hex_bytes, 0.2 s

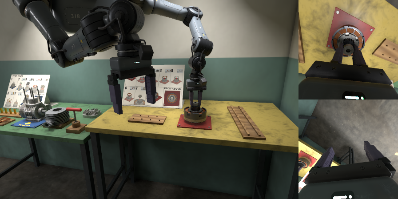R -42 156 480, 4 100 -1, -79 3 -62, 94. L 230 322 958, 0 100 0, -100 0 4, 31. Base. Camera 431, -1 29 96, 100 4 0

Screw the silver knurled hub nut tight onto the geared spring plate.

800800800800800800000800800800805800D50CB1800800800
